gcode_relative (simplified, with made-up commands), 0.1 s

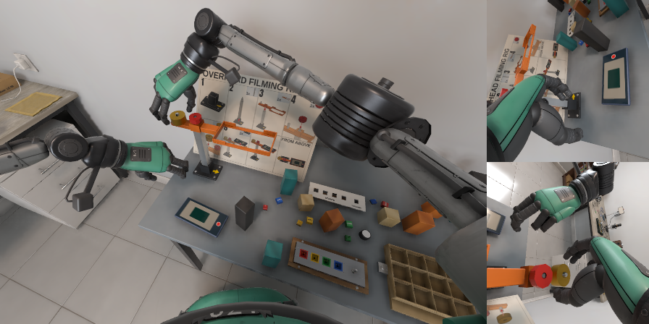R 563 130 239, 27 21 -94, -58 82 2, 56, tips 15 11 124, 24 83 126, 6 83 126, -10 40 66, -22 39 60. L 433 165 135, 31 -3 -95, -8 100 -5, 62, tips 15 -9 125, 24 -85 125, 6 -86 125, -10 -40 66, -21 -39 60. Base. Head -5 46. Camera 115 -7 564, 63 -6 -78, -9 -100 1

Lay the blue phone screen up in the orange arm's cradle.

T1 G91 G1 X-0.4 Y-8.0 Z12.7 A0.1 B0.5 C-1.5 S59.2
T2 G91 G1 X1.2 Y-13.0 Z-5.1 A-1.1 B2.2 C5.0 S84.9
